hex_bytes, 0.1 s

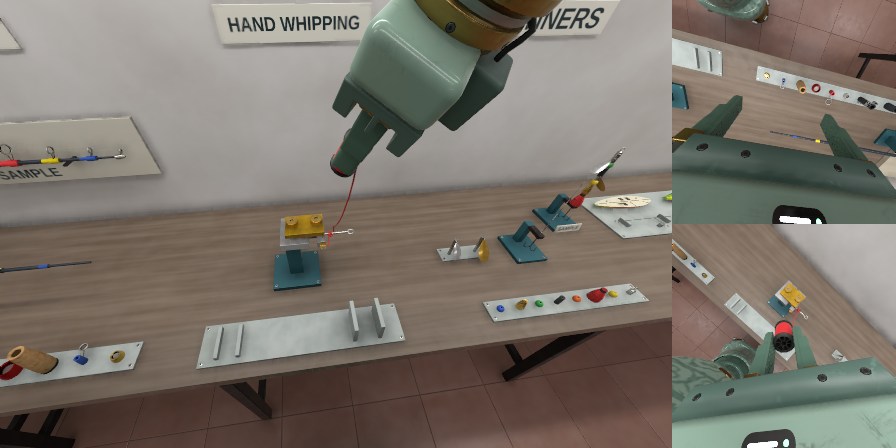R 18 113 211, -33 85 42, 47 -23 85, 25. L -465 241 133, 0 100 0, -99 0 -14, 110. Base. Head -8 45. Camera 524, 0 71 71, 100 0 0

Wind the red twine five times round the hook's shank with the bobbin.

7688229298457417F2DC2800800800800800800000800800800800800
